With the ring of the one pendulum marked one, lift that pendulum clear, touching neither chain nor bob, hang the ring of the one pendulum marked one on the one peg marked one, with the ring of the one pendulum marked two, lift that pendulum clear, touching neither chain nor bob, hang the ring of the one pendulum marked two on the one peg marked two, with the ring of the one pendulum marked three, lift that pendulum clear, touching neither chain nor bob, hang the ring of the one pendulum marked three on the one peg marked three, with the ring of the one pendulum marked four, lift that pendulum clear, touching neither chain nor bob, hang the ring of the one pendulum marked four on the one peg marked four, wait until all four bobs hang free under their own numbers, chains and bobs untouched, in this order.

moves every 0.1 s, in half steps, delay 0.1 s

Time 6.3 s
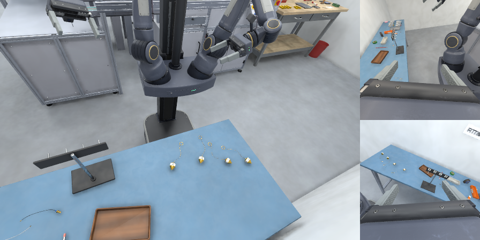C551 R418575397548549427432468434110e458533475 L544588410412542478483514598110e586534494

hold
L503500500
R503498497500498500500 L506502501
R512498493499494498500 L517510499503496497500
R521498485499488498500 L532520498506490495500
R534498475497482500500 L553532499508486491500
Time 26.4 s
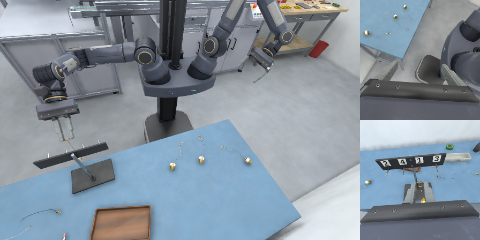C551 R413632325533557425408500460019e381626441 L597623432440573467440486578110e585534493

hold
hold
hold
hold
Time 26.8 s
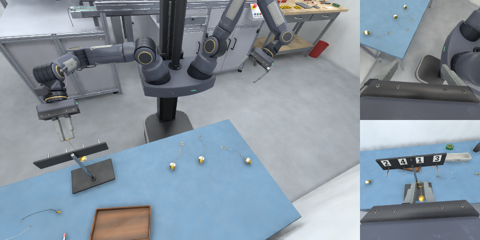C551 R413632325533557425408500460019e381626441 L597623432440573467440486578110e585534493

hold
hold
hold
hold
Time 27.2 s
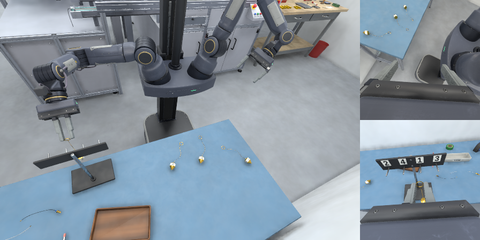C551 R413632325533557425408500460019e381626441 L597623432440573467440486578110e585534493

R500496500
R500496497
R499494493
R500496487
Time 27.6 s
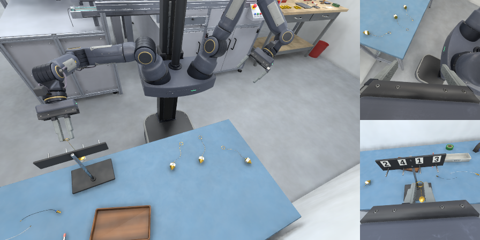C551 R413632324533557425408500460019e381626441 L597623432440573467440486578110e585534493

R503498482
R508500478
R513500474
R514502473
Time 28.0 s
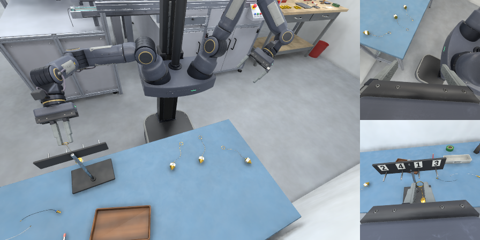C551 R414632319533557425409500460019e382625435 L597623432440573467440486578110e585534493

R514502473
R513500474
R511500478
R509502482
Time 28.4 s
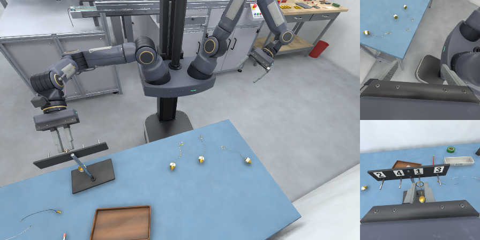C551 R417633313533558425409500460019e383624430 L597623432440573467440486578110e585534493

R507506489e504510489
R503508495e503514495
R503504497
R501502502
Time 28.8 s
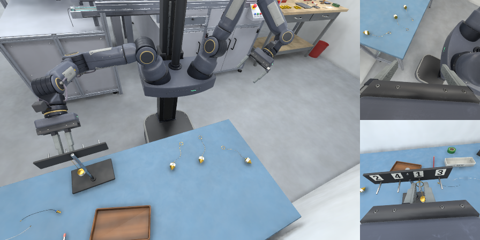C551 R418634311533557425408500460019e384626428 L597623432440573467440486579110e585534493

hold
hold
hold
hold
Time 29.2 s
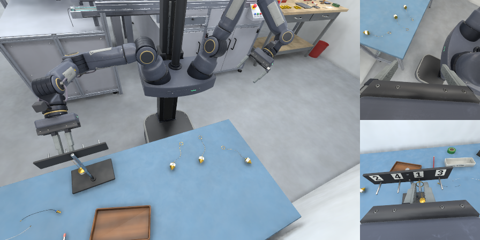C551 R418634311533557425408500460019e384626428 L597623432440573467440486578110e585534493

hold
hold
hold
hold
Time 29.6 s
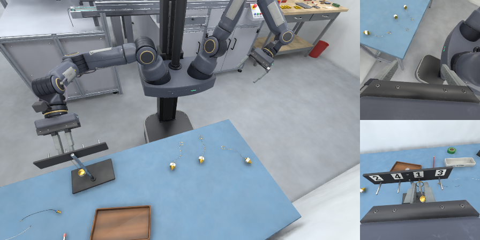C551 R418634311533557425408500460019e384626428 L597623432440573467440486578110e585534493

hold
R501498502500500500500
hold
hold
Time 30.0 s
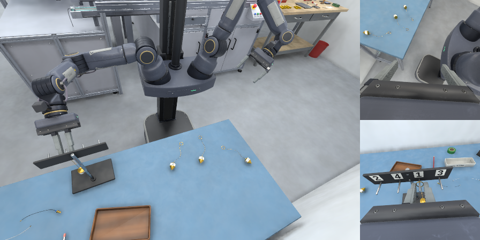C551 R418634311533557425408500460019e384626428 L597623432440573467440486579110e585534493

hold
R500498503500500500515
R500498503500500500513
hold
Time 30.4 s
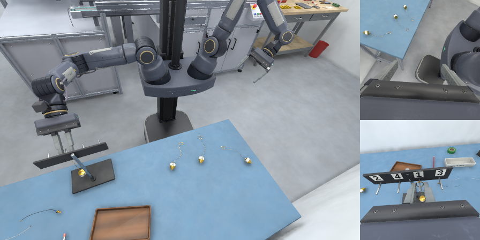C551 R418634311533557425408500460019e384626428 L597623432440573467440486578110e585534493

hold
hold
R501498502
hold
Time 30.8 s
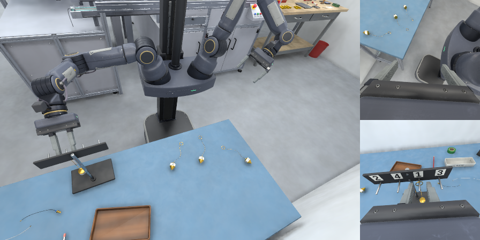C551 R418634311533557425408500460032e384626428 L597623432440573467440486578110e585534493

hold
hold
hold
hold
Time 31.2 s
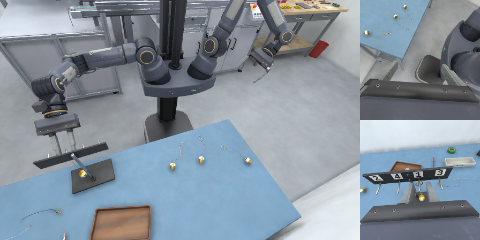C551 R418634311533557425408500460032e384626428 L597623432440573467440486578110e585534493

R499498506
R497500513
R493498523
R488494533
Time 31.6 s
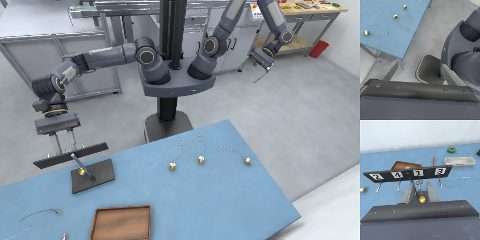C551 R417634313533557425408500460032e384626429 L597623432440573467440486578110e585534493

R487490541500498503500
R491492546501496507500
R505494550501494520500
R523494554499490534500
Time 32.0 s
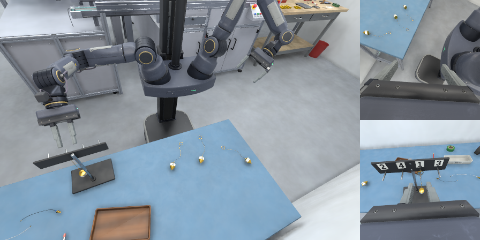C551 R415633323531559426410494458032e381624438 L597623432440573467440486579110e585534493

R547500555501484548500e493454523
R569506557502478557500e495438509
R592514557508472561500e501422486
R608520557512468562494e509412460
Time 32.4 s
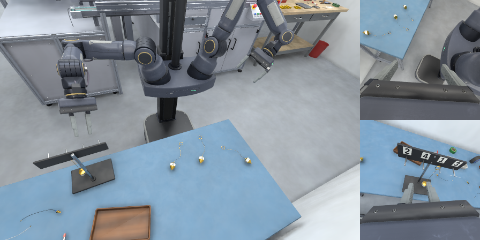C551 R429634335516570430427461444032e380611441 L597623432440573467440486579110e585534493

R617530552515466560500e521416427
R623538550518464557500e535416400
R626546548521462552500e553422378
R625550543525460547500e573440361
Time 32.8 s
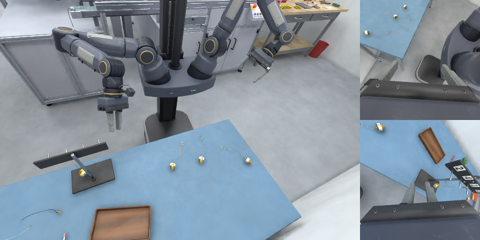C551 R454642345501581441464446424026e388594422 L597623432440573467440486578110e585534493

R627552536530458543500e593462348
R629556532531456539500e609488348
R631558528532454533500e617512359
R631558525534450526500e624528377
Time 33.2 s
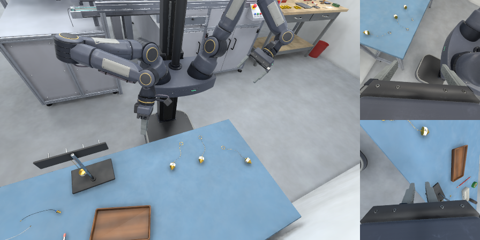C551 R477653351492589456500456410026e403589398 L597623432440573467440486578110e585534493

R622556520535450521500e619538402
R611556516534448516500e606546425
R597556512533448509500e591552444
R583554507531446503500e571554461
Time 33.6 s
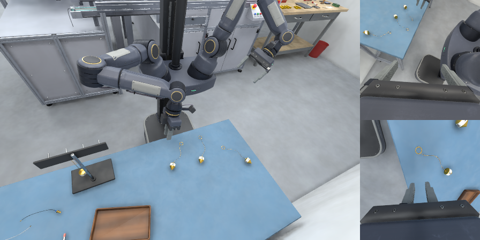C551 R502665355490597476540482410026e428597376 L597623432440573467440486578110e585534493

R565550504530446499500
R545540502526450494500
R530530499521458491500
R517520499514466492500
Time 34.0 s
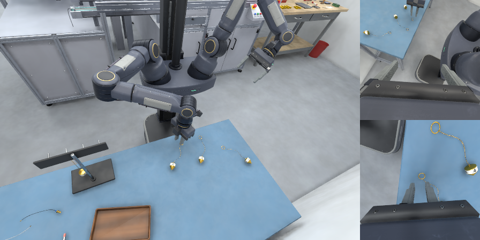C551 R515676356497600496573500432026e440608370 L597623432440573467440486578110e585534494

R507510499508480494500
R501504502505490496500
hold
hold
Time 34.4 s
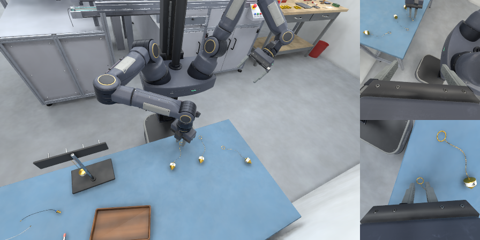C551 R516678356500600500579500439026e440610370 L597623432440573467440486578110e585534494

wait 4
R497500500
hold
hold
R500498503
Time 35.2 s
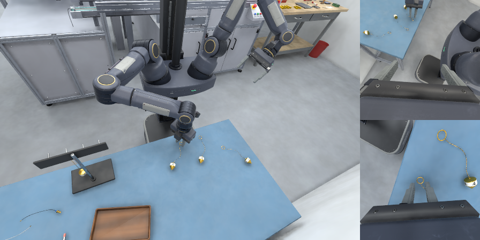C551 R516678355500600500579500439026e440610370 L597623432440573467440486578110e585534493

hold
R501506504498510501500
R504512505498518501500e506512498
R504516505500514500500
R500516503500508500500
